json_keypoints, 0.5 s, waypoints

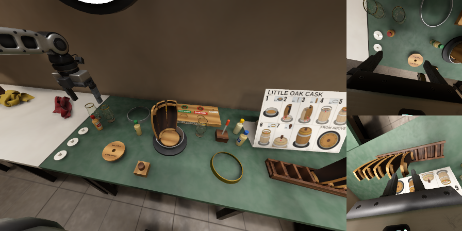R 385 -538 252, -2 -21 -98, 10 97 -21, 36. L 470 451 253, 0 0 -100, 0 -100 0, 110. Base. Camera 121 13 546, 72 12 -69, 16 -99 0
{"right": {"points": [387.8, -512.3, 369.7, 382.0, -565.1, 258.5, 387.8, -510.5, 246.4]}, "left": {"points": [469.9, 450.6, 372.6, 470.0, 385.6, 252.6, 469.8, 515.6, 252.6]}, "base": [0.0, 0.0, 0.000]}

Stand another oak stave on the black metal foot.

{"right": {"points": [387.5, -520.4, 332.3, 381.6, -573.3, 221.1, 387.4, -518.7, 209.0]}, "left": {"points": [469.9, 450.5, 372.6, 470.0, 385.5, 252.6, 469.9, 515.5, 252.6]}, "base": [0.0, 0.1, 0.000]}
